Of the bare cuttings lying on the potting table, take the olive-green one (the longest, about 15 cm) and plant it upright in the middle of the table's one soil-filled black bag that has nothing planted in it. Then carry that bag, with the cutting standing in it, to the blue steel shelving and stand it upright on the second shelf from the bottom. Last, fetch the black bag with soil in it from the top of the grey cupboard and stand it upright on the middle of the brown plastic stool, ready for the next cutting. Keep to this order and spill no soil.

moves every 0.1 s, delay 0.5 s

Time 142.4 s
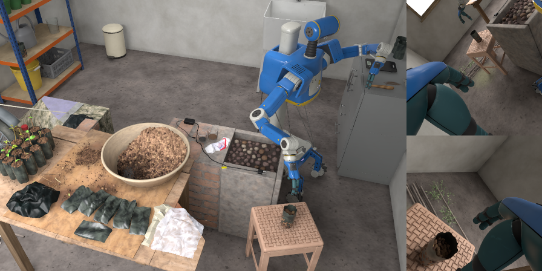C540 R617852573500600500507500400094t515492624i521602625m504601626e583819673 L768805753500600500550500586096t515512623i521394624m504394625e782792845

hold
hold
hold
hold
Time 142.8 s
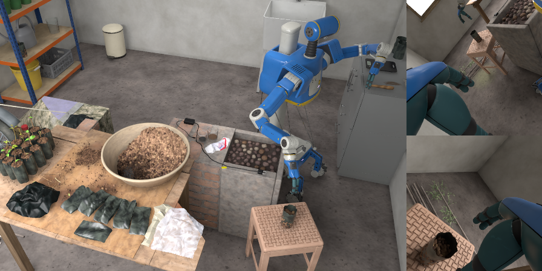C540 R617851573500600500507500400094t515492624i521602625m504601626e583818673 L768805753500600500550500586096t515512623i521394624m504394625e782792845

hold
hold
hold
hold
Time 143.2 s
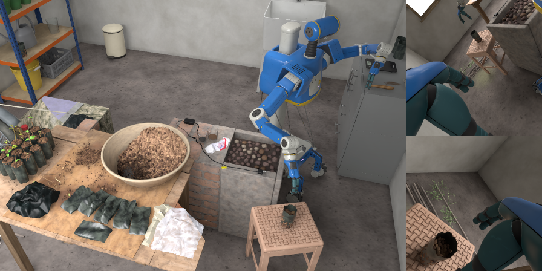C540 R617851573500600500507500400094t515492624i521602625m504601626e583818673 L768805753500600500550500586096t515512623i521394624m504394625e782792845

done
